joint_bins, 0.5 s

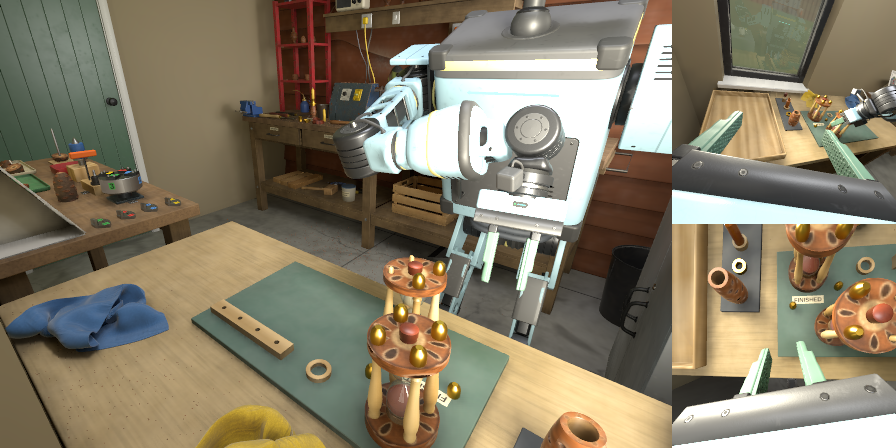R joints 96 -3 -79 94 -130 100 79, 461 108 944, 38 5 -92, 17 -98 1, 36. L joints -31 42 89 132 -62 62 -26, 297 482 1145, 87 -37 -32, -38 -93 3, 110. Torso joints 438. Base. Camera 962 191 1230, -72 -57 -40, -62 79 -1

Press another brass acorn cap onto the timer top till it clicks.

117 107 113 62 104 110 163 83 128 128 128 128 128 128 128 255 128 128 128 128
